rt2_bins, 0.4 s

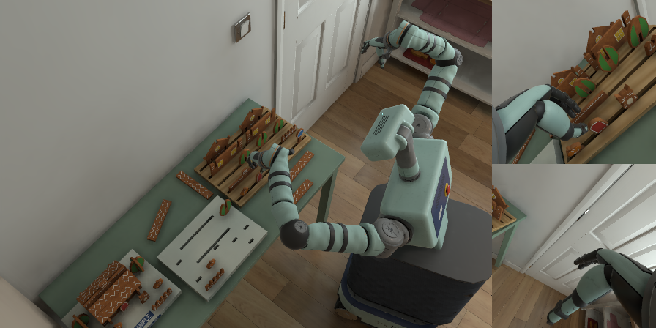R 379 -412 294, 0 0 -100, 87 -50 0, 81, tips 13 -10 103, 18 89 104, 3 90 105. L 637 85 106, 0 0 -100, -95 32 0, 20, tips 13 -23 104, 18 -56 105, 4 -56 105. Base. Camera 223 1004 1647, 25 -50 -83, -92 -40 -4

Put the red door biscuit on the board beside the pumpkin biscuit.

0 128 128 128 128 128 128 0 128 128 128 128 128 128 128 128 128 127 126 114 128 128 128 190 128 128 128 128 128 128 128 128 128 128 128 128
